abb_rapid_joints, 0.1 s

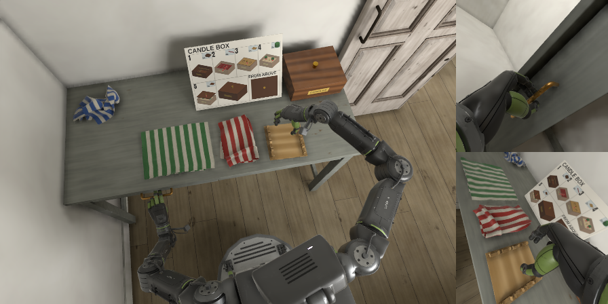R joints 85 51 -78 85 93 -61 0, 573 -218 971, -7 10 -99, 82 57 0, 60, tips 15 9 124, 24 84 125, 6 84 125, -10 40 66, -22 39 60. L joints 32 43 -96 52 -86 -86 166, 519 383 727, 97 5 -23, -23 9 -97, 15, tips 16 -35 122, 23 -65 124, 6 -64 124, -10 -40 64, -21 -39 58. Torso joints 382. Base. Camera 122 138 2052, 35 -9 -93, -28 -96 -2
T_ROB_R: MoveAbsJ [85.3,51.0,-78.4,85.3,93.2,-60.8,0.3], vmax, fine, tool0;
T_ROB_R: g_MoveTo 59.8;
T_ROB_R: Set_thumb [15.2,9.3,124.2];
T_ROB_R: Set_index [23.6,83.9,125.2];
T_ROB_R: Set_middle [6.5,84.1,125.2];
T_ROB_R: Set_ring [-9.9,40.2,66.0];
T_ROB_R: Set_little [-21.5,39.3,59.5];
T_ROB_L: MoveAbsJ [32.1,43.5,-96.0,52.4,-85.9,-86.3,165.8], vmax, fine, tool0;
T_ROB_L: g_MoveTo 15.0;
T_ROB_L: Set_thumb [16.1,-34.7,122.3];
T_ROB_L: Set_index [23.3,-65.1,124.4];
T_ROB_L: Set_middle [6.0,-64.3,123.6];
T_ROB_L: Set_ring [-9.8,-40.4,63.7];
T_ROB_L: Set_little [-21.2,-39.0,57.6];
Set_torso [381.7];
Set_base [0.0,0.0,0.0];

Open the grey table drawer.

T_ROB_R: g_MoveTo 60.0;
T_ROB_R: Set_thumb [15.1,9.0,124.2];
T_ROB_R: Set_index [23.6,84.3,125.2];
T_ROB_R: Set_middle [6.5,84.3,125.2];
T_ROB_R: Set_ring [-9.9,40.0,66.4];
T_ROB_R: Set_little [-21.6,39.2,59.7];
T_ROB_L: MoveAbsJ [32.3,43.2,-96.0,52.0,-85.9,-86.1,165.9], vmax, fine, tool0;
T_ROB_L: g_MoveTo 28.2;
T_ROB_L: Set_thumb [15.4,-24.9,124.8];
T_ROB_L: Set_index [23.3,-68.1,125.9];
T_ROB_L: Set_middle [6.1,-68.3,125.7];
T_ROB_L: Set_ring [-9.8,-40.5,66.3];
T_ROB_L: Set_little [-21.0,-39.0,59.9];
